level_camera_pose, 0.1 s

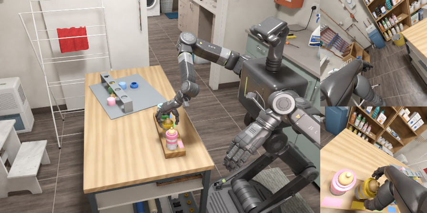R 26 829 1094, 0 100 1, -100 0 8, 70, tips 15 4 124, 24 89 125, 7 89 125, -10 40 66, -22 39 59. L 255 633 635, 0 100 0, 89 0 45, 96, tips 15 12 123, 21 -106 124, 4 -106 125, -13 -107 122, -28 -104 102. Base. Camera 950, -1 55 83, 100 2 0
R507707523500600501400500508070t500500500i500500500m500500500r500500500l500500500 L564658409500600500589500545096t500500500i500500500m500500500r500500500l500500500 B500500500

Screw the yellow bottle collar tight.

R507708524500600500409500458070l500500499
